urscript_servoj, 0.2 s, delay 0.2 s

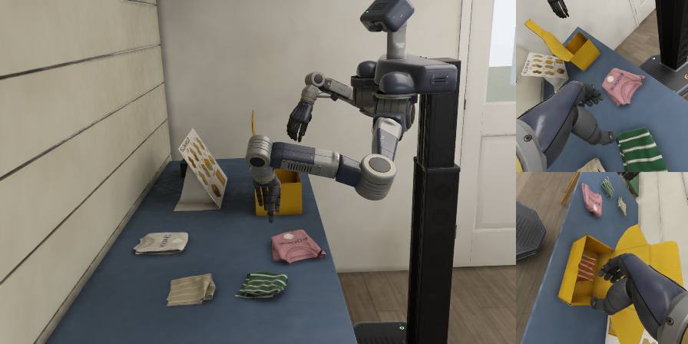R joints 101 73 -69 120 -82 89 124, 331 -340 274, 17 -26 -95, 38 91 -18, 45, tips 15 17 124, 21 76 126, 4 77 125, -13 77 121, -27 79 109. L joints 64 69 -69 72 -80 103 92, 450 338 202, 0 2 -100, 13 99 3, 69, tips 15 -5 124, 21 -89 125, 4 -89 125, -12 -90 121, -28 -90 109. Torso joints 636. Base. Camera 436 1684 728, 4 -96 -29, -100 -3 -4
servoj([1.7599, 1.2723, -1.2124, 2.0979, -1.4317, 1.5495, 2.1719]) # right
rq_move(136) # right
set_thumb([0.015, 0.017, 0.124]) # right
set_index([0.021, 0.076, 0.126]) # right
set_middle([0.004, 0.077, 0.125]) # right
set_ring([-0.013, 0.077, 0.121]) # right
set_little([-0.027, 0.079, 0.109]) # right
servoj([1.1148, 1.2091, -1.2122, 1.2653, -1.4003, 1.7953, 1.6108]) # left
rq_move(71) # left
set_thumb([0.015, -0.005, 0.124]) # left
set_index([0.021, -0.089, 0.125]) # left
set_middle([0.004, -0.089, 0.125]) # left
set_ring([-0.012, -0.090, 0.121]) # left
set_little([-0.028, -0.090, 0.109]) # left
set_torso([0.636])
set_base([0.000, 0.000, 0.0000])

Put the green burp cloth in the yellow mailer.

servoj([1.1164, 1.2086, -1.2128, 1.2675, -1.4009, 1.7954, 1.6108]) # left
rq_move(70) # left
set_thumb([0.015, -0.004, 0.124]) # left
set_base([0.001, 0.010, 0.0019])
